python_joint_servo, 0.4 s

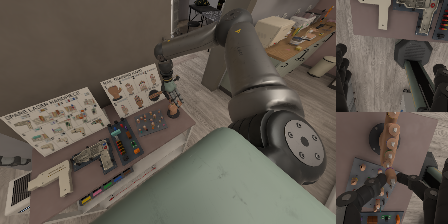R joints 110 42 -133 88 -70 20 -62, 532 -355 191, -15 -4 -99, -96 -24 16, 12, tips 0 -16 145, 23 85 142, 0 14 146, -23 85 142. L joints -16 135 23 123 -63 34 -123, 427 339 390, 0 0 -100, 0 -100 0, 126, tips 0 76 145, 23 -74 147, 0 -74 147, -23 -74 147. Torso joints 815. Base. Head -35 53. Camera 116 -42 744, 49 -34 -80, -57 -82 0
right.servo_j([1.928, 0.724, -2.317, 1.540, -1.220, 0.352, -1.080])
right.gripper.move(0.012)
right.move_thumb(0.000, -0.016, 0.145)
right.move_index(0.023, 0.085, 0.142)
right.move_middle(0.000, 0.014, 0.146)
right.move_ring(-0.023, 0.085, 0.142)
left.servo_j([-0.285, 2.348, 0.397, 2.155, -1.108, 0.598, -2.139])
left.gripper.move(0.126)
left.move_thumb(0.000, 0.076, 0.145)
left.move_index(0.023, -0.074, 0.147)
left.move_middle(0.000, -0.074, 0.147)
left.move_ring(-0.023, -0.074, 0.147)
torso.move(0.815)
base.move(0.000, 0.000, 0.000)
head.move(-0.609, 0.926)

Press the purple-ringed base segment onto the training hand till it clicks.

right.servo_j([1.857, 0.759, -2.265, 1.541, -1.201, 0.281, -1.093])
right.gripper.move(0.000)
right.move_thumb(0.000, -0.009, 0.141)
right.move_index(0.023, 0.088, 0.141)
right.move_middle(0.000, 0.002, 0.142)
right.move_ring(-0.023, 0.088, 0.141)
left.servo_j([-0.285, 2.348, 0.396, 2.154, -1.108, 0.599, -2.140])
